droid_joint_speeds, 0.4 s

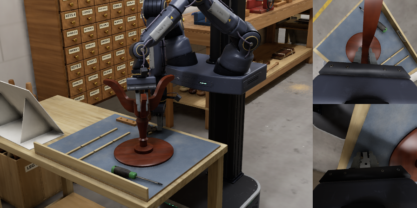R joints -31 74 -18 114 -47 1 -48, 342 -65 36, 0 0 -100, 86 50 0, 25. L joints -37 63 -24 75 -16 47 79, 578 36 229, 20 19 -96, 70 -71 1, 17. Torso joints 578. Base. Camera 1725 1027 848, -72 -58 -37, -62 79 -3

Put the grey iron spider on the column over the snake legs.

[0.00, 0.05, -0.01, -0.03, 0.00, -0.03, 0.01, 1.00, 0.01, 0.01, 0.01, -0.01, 0.00, 0.01, 0.00, 0.69, 0.000, 0.000, 0.000, 0.000]
